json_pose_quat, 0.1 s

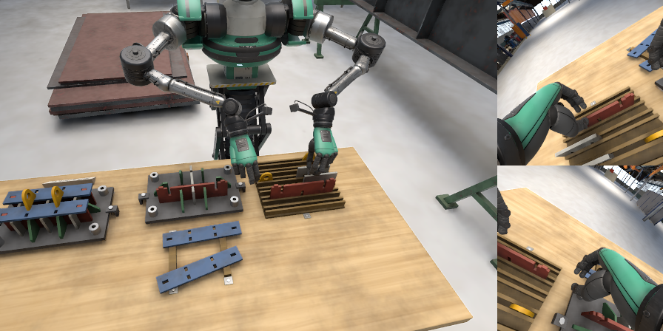R 549 -60 132, 5 17 -98, 100 1 5, 17, tips 15 30 125, 23 63 125, 7 63 125, -10 40 67, -21 39 60. L 547 137 135, 5 -17 -98, -100 0 -5, 17, tips 15 -30 124, 24 -62 126, 7 -63 125, -10 -41 65, -21 -39 60. Base. Camera 1193 -227 794, -71 17 -68, 19 98 4
{"right": {"position": [0.549, -0.060, 0.132], "rotation": [0.042, -0.700, -0.709, -0.076], "gripper": 0.017, "thumb": [0.015, 0.030, 0.125], "index": [0.023, 0.063, 0.125], "middle": [0.007, 0.063, 0.125], "ring": [-0.010, 0.040, 0.067], "little": [-0.021, 0.039, 0.060]}, "left": {"position": [0.547, 0.137, 0.135], "rotation": [0.043, 0.702, -0.706, 0.080], "gripper": 0.017, "thumb": [0.015, -0.030, 0.124], "index": [0.024, -0.062, 0.126], "middle": [0.007, -0.063, 0.125], "ring": [-0.010, -0.041, 0.065], "little": [-0.021, -0.039, 0.060]}, "base": [0.000, 0.000, 0.000]}

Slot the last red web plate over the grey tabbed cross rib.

{"right": {"position": [0.555, -0.009, 0.130], "rotation": [0.041, -0.700, -0.709, -0.077], "gripper": 0.018}, "left": {"position": [0.553, 0.189, 0.132], "rotation": [0.046, 0.706, -0.703, 0.076], "ring": [-0.010, -0.040, 0.066]}}
